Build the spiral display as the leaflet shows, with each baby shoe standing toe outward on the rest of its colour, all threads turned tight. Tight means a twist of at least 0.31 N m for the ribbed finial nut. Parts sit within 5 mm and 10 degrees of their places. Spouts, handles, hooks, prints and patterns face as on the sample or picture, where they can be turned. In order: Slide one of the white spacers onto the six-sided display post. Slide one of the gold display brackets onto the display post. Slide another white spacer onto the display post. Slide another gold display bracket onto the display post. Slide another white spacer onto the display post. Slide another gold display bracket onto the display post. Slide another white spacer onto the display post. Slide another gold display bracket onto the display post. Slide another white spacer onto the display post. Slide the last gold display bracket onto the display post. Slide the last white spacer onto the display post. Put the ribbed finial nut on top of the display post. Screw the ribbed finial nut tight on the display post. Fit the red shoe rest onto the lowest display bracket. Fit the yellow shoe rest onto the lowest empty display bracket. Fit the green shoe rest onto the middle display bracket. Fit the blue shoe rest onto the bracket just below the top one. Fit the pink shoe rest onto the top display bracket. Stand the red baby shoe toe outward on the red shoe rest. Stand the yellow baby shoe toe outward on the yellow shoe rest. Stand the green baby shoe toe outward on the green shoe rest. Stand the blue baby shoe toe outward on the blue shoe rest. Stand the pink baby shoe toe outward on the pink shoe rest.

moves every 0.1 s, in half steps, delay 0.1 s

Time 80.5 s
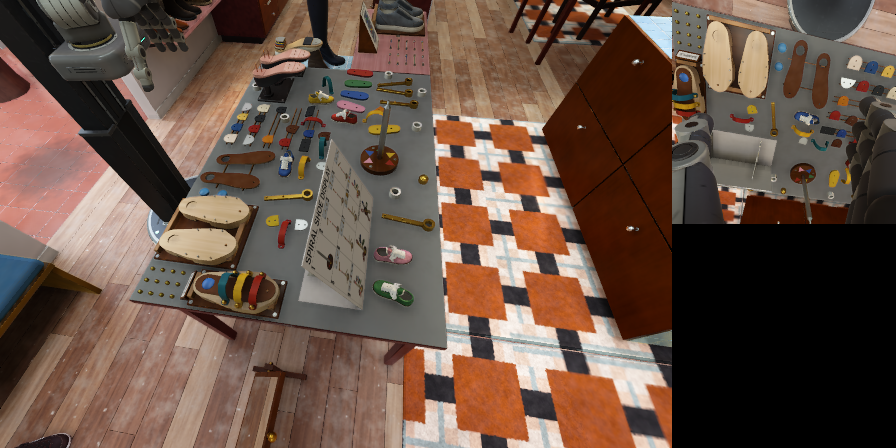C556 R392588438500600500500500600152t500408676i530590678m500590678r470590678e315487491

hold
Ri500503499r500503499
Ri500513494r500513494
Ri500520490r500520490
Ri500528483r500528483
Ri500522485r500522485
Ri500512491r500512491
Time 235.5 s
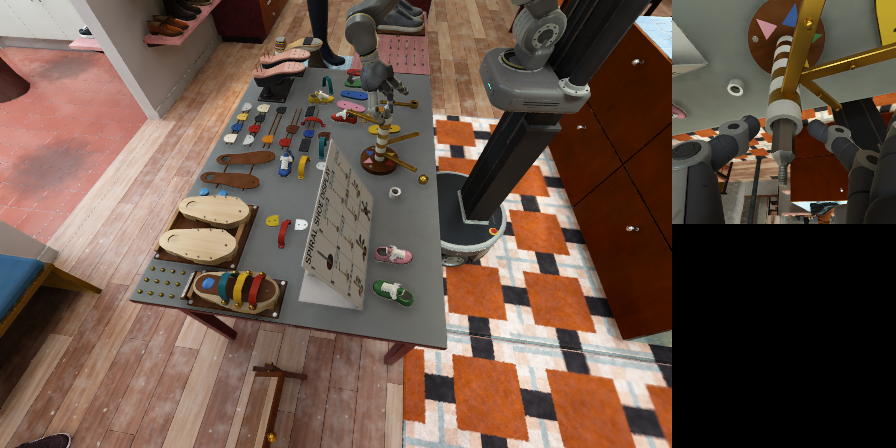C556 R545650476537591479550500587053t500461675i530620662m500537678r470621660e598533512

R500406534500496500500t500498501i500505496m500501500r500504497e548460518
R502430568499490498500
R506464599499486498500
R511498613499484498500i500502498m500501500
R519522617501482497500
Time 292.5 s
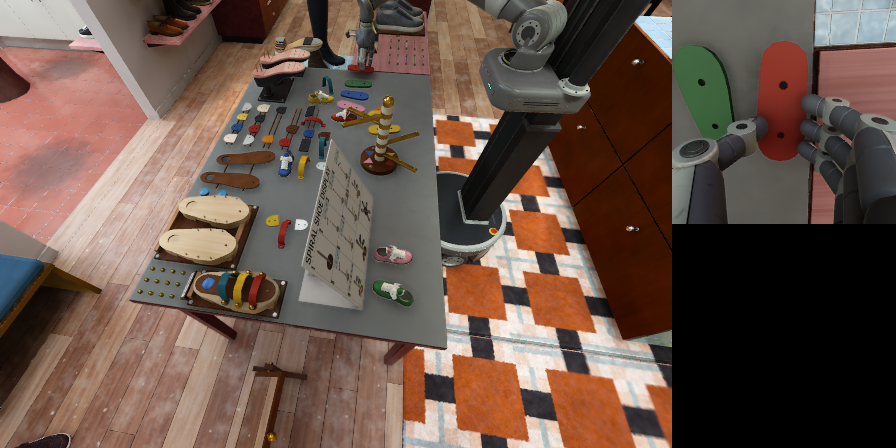C556 R539694640499600501526500596036t500470675i530527677m500529678r470529678e602577581

R516442406498506501500
R520442396497506499500
R521444391499508498500
R522448389499508498500
R521452387497506499500
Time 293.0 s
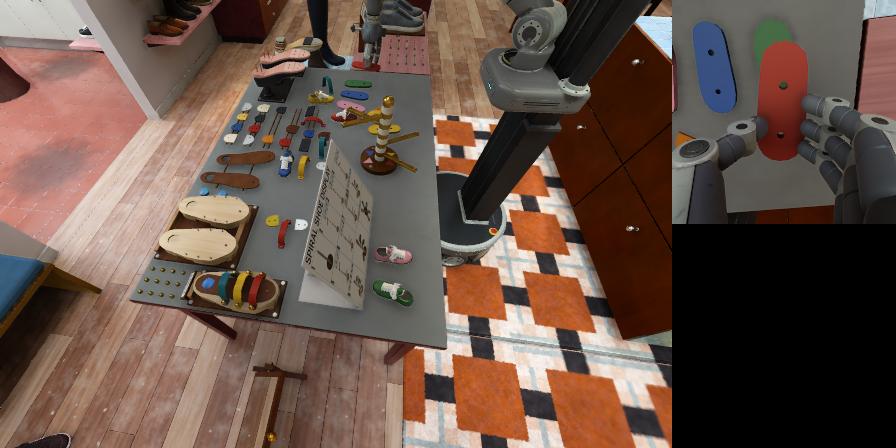C556 R544679615499600501532499595036t500470675i530527677m500529678r470529678e606548565

R524456388497506499500e531420437
R525460386497508499500e533428434
R524464384497508499500e533434430
R526470383499508498500e533440430
R526474383499508498500
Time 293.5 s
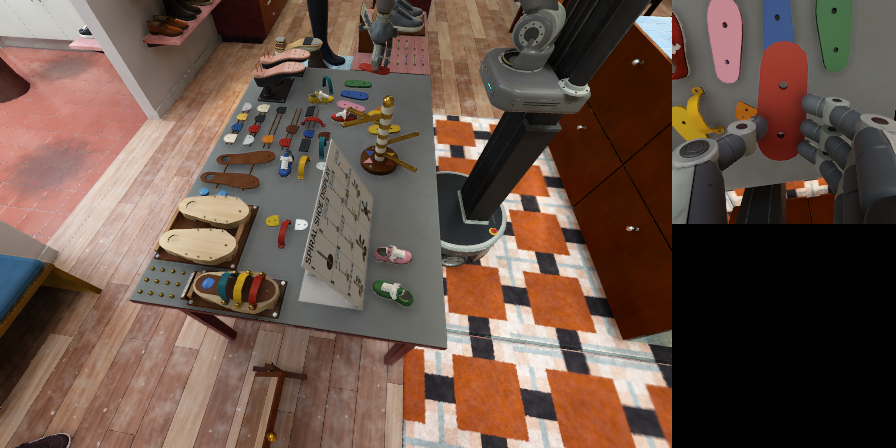C556 R552667580499600501540500592036t500470675i530527677m500529678r470529678e614530547

R528478382497508499500
R528482382497508499500
R530486382499508498500
R532492381499506498500
R532496381497506499500
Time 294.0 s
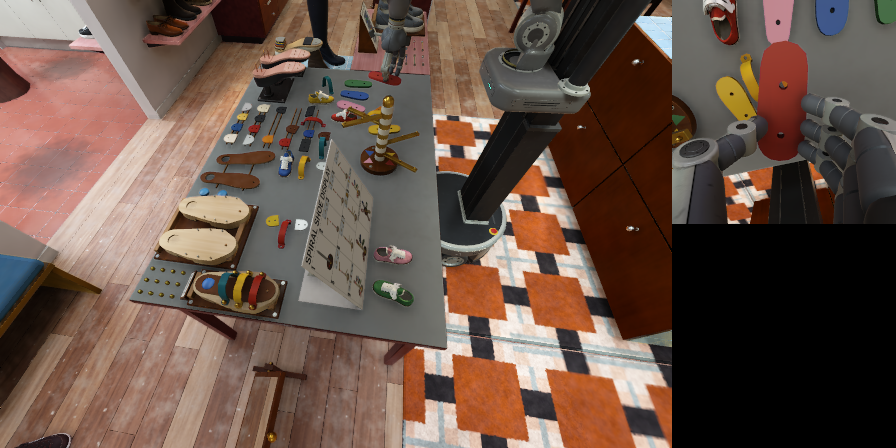C556 R560661546499600501546500589036t500470675i530527677m500529678r470529678e622519529

R532500383497508499500
R532504383500508500500
R534508382500508500500
R536510381497508499500e529486463
R535514384497508499500e522490468
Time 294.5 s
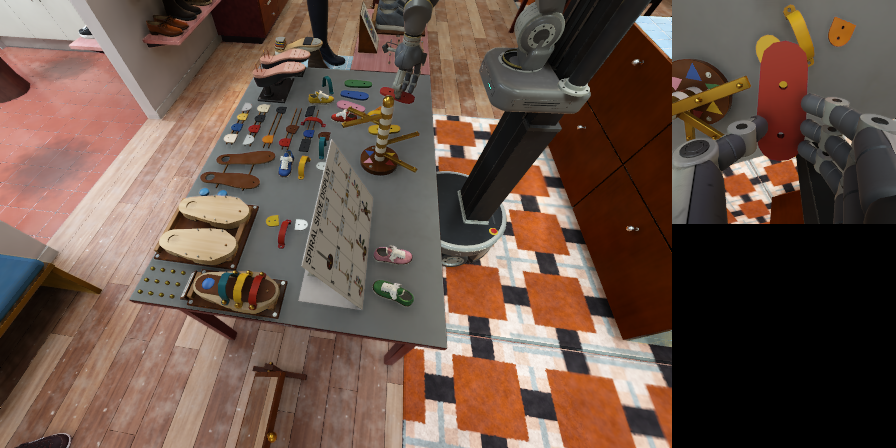C556 R569662517499600501553500585036t500470675i530527677m500529678r470529678e628515516

R535520384498508501500e516494464
R537524383498508501500
R537526385499508498500
R538528387499508498500
R537532385498508501500
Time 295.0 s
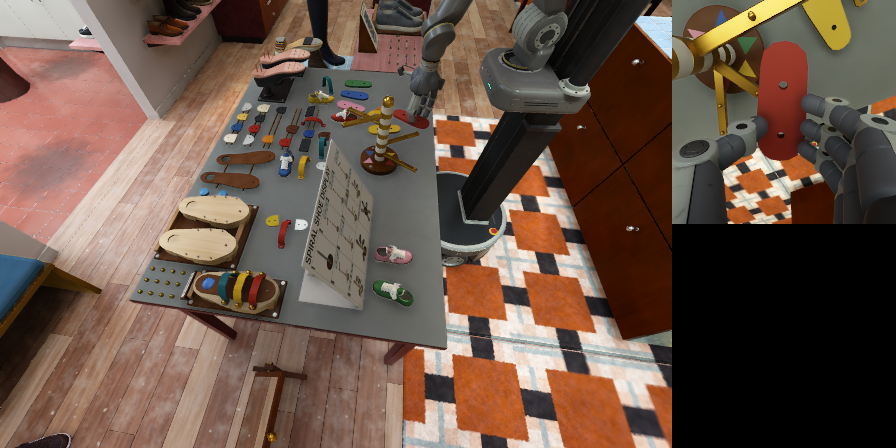C556 R579667484500600501559499581036t500470675i530527677m500529678r470529678e625516503

R535532397498506501500
R529528418498504501500e504506454
R519518448498504501500e512502465
R509508477e515496488
Re513492506
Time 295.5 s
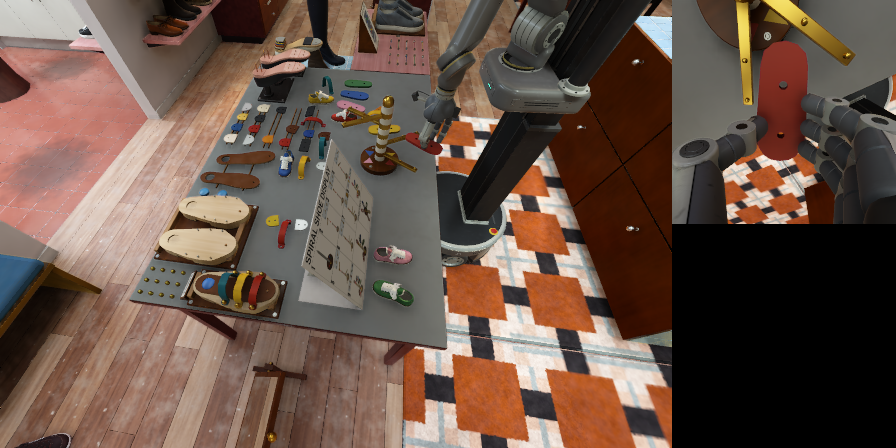C556 R587674462499600501563500578036t500470675i530527677m500529678r470529678e624519490

hold
hold
hold
R486518492e500504494
R472534483499498498500e482516475
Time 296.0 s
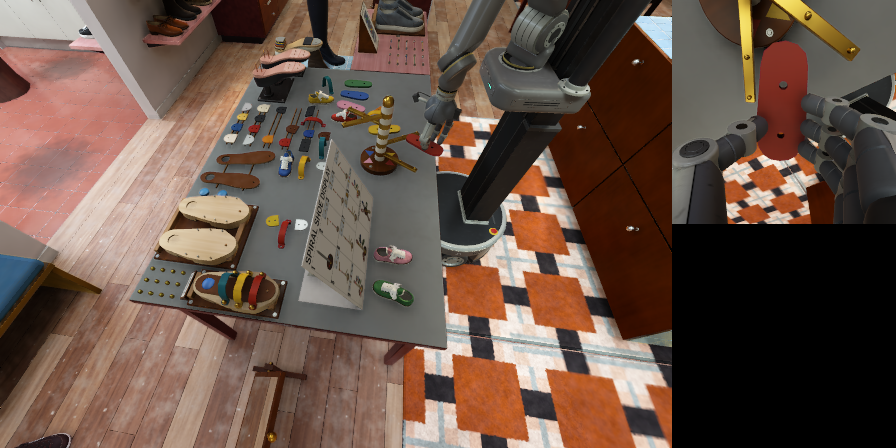C556 R586674462499600500563500578036t500470675i530527677m500529678r470529678e622520489

R458548475e470528460
R449554472e466536451
R456550474e470532462
R467538481498498501500e478522481
R482520492e494506496
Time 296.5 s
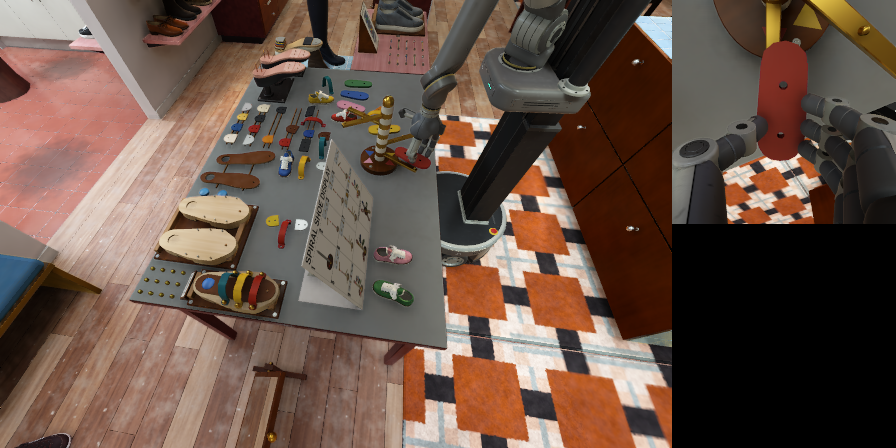C556 R575687455501600500562499578036t500470675i530527677m500529678r470529678e610531477

Re508492505
hold
hold
R500506500501500502500
R500510500
